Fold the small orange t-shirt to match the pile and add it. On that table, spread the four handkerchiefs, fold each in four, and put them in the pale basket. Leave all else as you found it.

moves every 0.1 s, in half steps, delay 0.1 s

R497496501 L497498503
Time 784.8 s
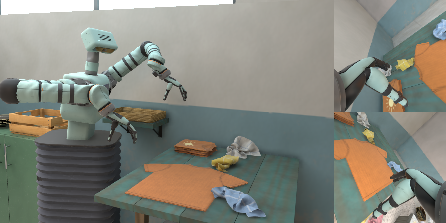C510 R458578542500600500600500497080t513490603i518589604m503590605e364530522 L511548636500600500400500503081t513510603i518411604m503410605e471485708

B501497495
B502491483
L499496497 B504482467
B506474452
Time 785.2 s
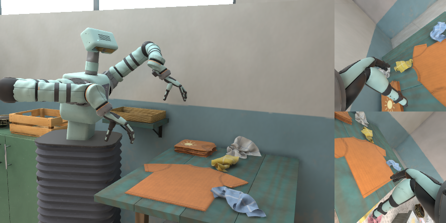C510 R453577536500600499600500492080t513490603i518589604m503590605e358530520 L511548627500600500400500509081t513510603i518411604m503410605e475485699

B506468442
R498502493 B507464435
L494496498 B507464434
B506467438
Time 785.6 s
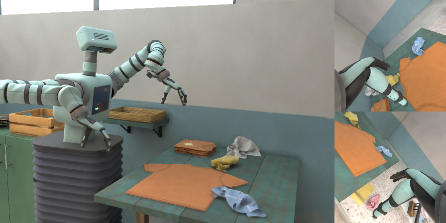C510 R432578509500600500596500473080t513490603i518589604m503590605e336530514 L506548587500600501404500527081t513510603i518411604m503410605e485485667

B506471446
B505477458
B503486474
hold
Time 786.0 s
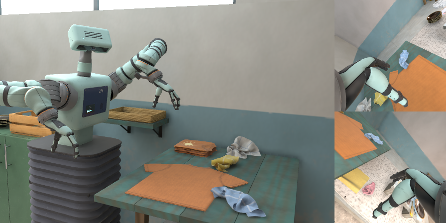C510 R415578495500600501592500460080t513490603i518589604m503590605e321530512 L498548563500600501408500540081t513510603i518411604m503410605e489485646

hold
hold
hold
hold
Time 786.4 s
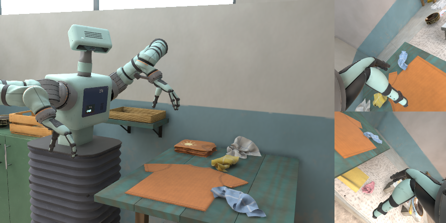C510 R416577497500600500592500460080t513490603i518589604m503590605e320530512 L499548564500600500408500540081t513510603i518411604m503410605e489485645

hold
hold
hold
hold
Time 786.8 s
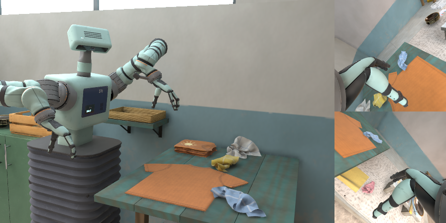C510 R415578496500600500592500460080t513490603i518589604m503590605e320530512 L499548563500600500408500540081t513510603i518411604m503410605e488485645

hold
R499496502 L499496502
R497486501e498496499 L497486501e494488498
R497472501e497486497 L495470502e489472500
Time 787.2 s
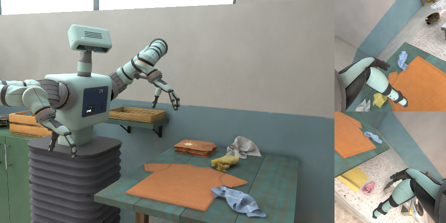C510 R415577496500600500592500460080t513490603i518589604m503590605e320530512 L499547563500600500408500540081t513510603i518411604m503410605e488484645

R497458503e498474495 L496456505e487460501
R498448506e498468493 L498448506499500497500e486456503
R498452506498500499500e498466493 L498452506e487460499
R499456502e498466493 L499458504500500500500e490462498
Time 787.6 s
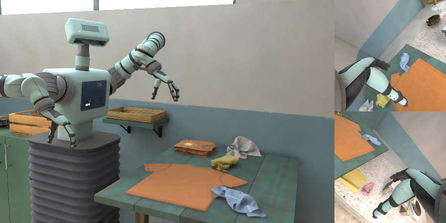C510 R415567496500600500592500460080t513490603i518589604m503590605e320523511 L498536564501600500408501540081t513510603i518411604m503410605e485474646

R502458501e500466494 L502462501e490462498
R501464503e500468494 L502466501e492464499
R499462502e500468496 L499462502e494464500
R499458504e500466496 L499458504e494462500
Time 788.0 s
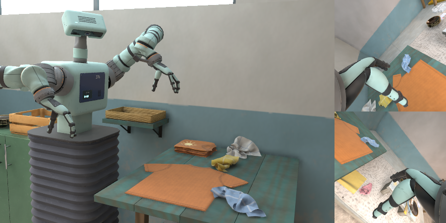C510 R415559496500600500592500460080t513490603i518589604m503590605e320516510 L498528563501600500408501540081t513510603i518411604m503410605e483466646

R499458504e500466494 L499460504e492460499
R499460502e502466494 L499462504e493460497
R501468503502500501500e502468494 L501470503499500502500e495464496
R501484503e501482496 Le500478496
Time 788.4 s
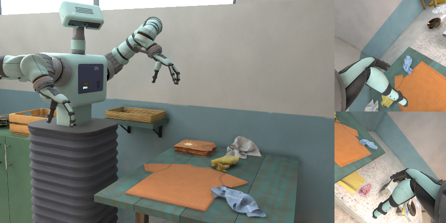C510 R415551496500600500592500460080t513490603i518589604m503590605e320508508 L498520564500600500408500540081t513510603i518411604m503410605e481457646

hold
hold
hold
hold
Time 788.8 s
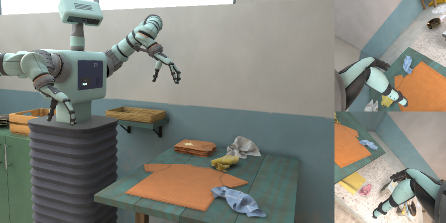C510 R415551496500600501592500460080t513490603i518589604m503590605e320508508 L499521563500600500408500540081t513510603i518411604m503410605e482456646

hold
B500495500
B500482499
B500470498
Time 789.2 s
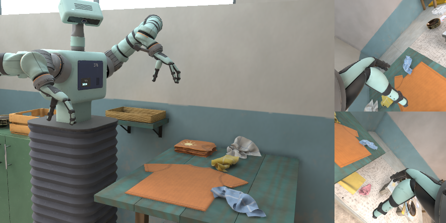C510 R415550495500600500592500460080t513490603i518589604m503590605e319508505 L498520562500600499408500540081t513510603i518411604m503410605e480456642

L491496484503500499500 B500465497
L489496483 B500469498
B500482499
hold
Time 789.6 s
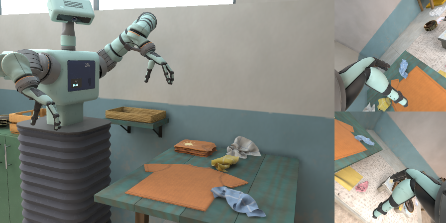C510 R407552478500600502591500459080t513490603i518589604m503590605e313508494 L490520544501600502409500541081t513510603i518411604m503410605e475456630

hold
hold
hold
hold
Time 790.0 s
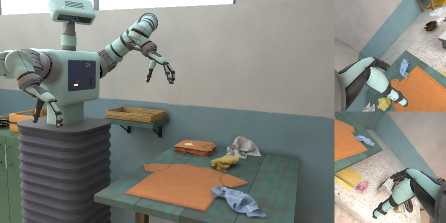C510 R409549484499600500592500460080t513490603i518589604m503590605e313507494 L493520551500600499409500540081t513510603i518411604m503410605e475456631

hold
hold
hold
hold
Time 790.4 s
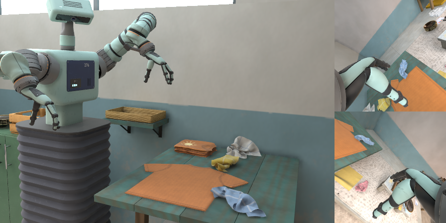C510 R408551480500600501591500459080t513490603i518589604m503590605e313508494 L491520547500600501409500541081t513510603i518411604m503410605e475456630

L504498512
R500496504 L497500503499500502500
L487510495496498509500
L473528487489496522500e515520499
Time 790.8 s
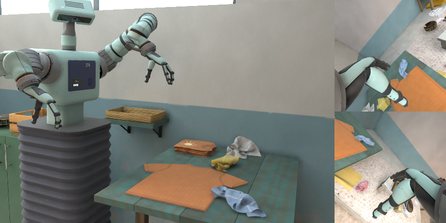C510 R408550482500600500592500460080t513490603i518589604m503590605e313508494 L491521548497600499408497540081t513510603i518411604m503410605e476457630

L459544484484494535500e525532501
L446552485479490550500e536546507
L433556485473482564500e542558512
L419554481469474580500e547574516
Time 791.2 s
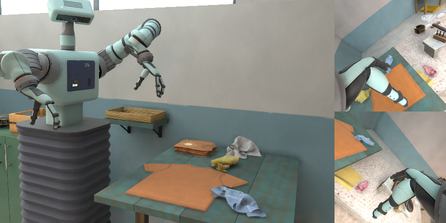C510 R408550481500600501591500460080t513490603i518589604m503590605e313508494 L478533543462591482411470534081t513510603i518411604m503410605e483467631

L410540478467466595500e551592522
L411522476468454610500e550604530
L421498476470444621500e544612536
L446478479476436634500e538628547
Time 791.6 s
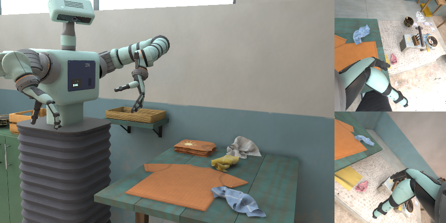C510 R408550481500600501591500460080t513490603i518589604m503590605e313508494 L457537535423532445449417522081t513510603i518411604m503410605e493488637

L482464486482430645500e526640553
L523462496487424654500e513642561
L564474512493422661500
L600498530497422666500
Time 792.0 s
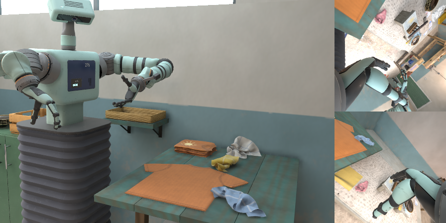C510 R408550481500600501591500460080t513490603i518589604m503590605e313508494 L463528532478459411544415528081t513510603i518411604m503410605e496517650

L623532552499422669500
L631572577497422666500e447636587
L622608599496420664500e432622587
L602634619495420655500e421606587
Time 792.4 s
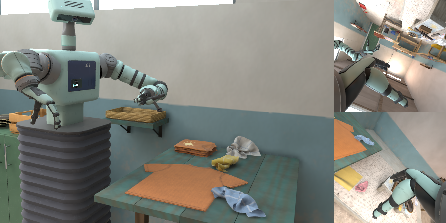C510 R408550481500600501591500460080t513490603i518589604m503590605e313508494 L494544548570496429571504570081t513510603i518411604m503410605e486545668

L572650635493420643500e411590585
L538656646494420631500e408574582
L505652648497422619500e408556576
L478640644500426605500e409544568
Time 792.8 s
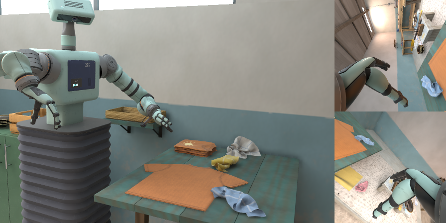C510 R408550481500600501591500460080t513490603i518589604m503590605e313508494 L503580580564572472491544589081t513510603i518411604m503410605e467560687

L462620636502430589500e415530559
L451598620505438575500e424520552
L447576604506446560500e435512541
L449560587507454548500e445506532
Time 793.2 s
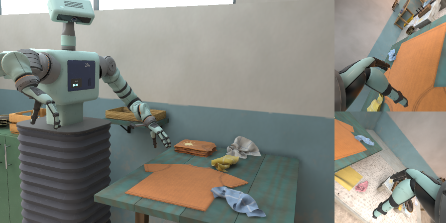C510 R408550481500600501591500460080t513490603i518589604m503590605e313508494 L492604607520598494432518571081t513510603i518411604m503410605e450565699

L459542568507464537500
L468526548505476526500
L481514527503486514500
hold
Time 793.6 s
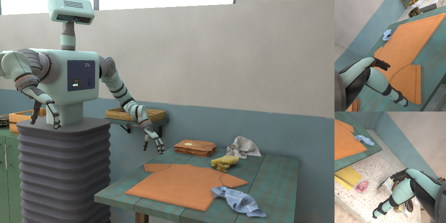C510 R408550482500600500591500460080t513490603i518589604m503590605e313508494 L484611618501600499417501556081t513510603i518411604m503410605e443565703

hold
L502498501502500501500
hold
hold
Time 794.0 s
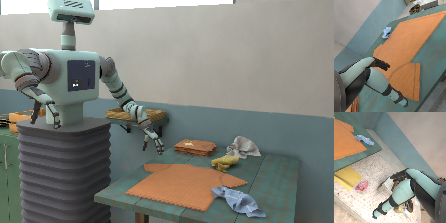C510 R408550481500600500591500460080t513490603i518589604m503590605e313508494 L484611618500600500417500556081t513510603i518411604m503410605e443565703

R499500497500502500500
R495510490500506500500e499518502
R493524480503514499500e494534504
R489538472505520498500e495550507 Le501500498
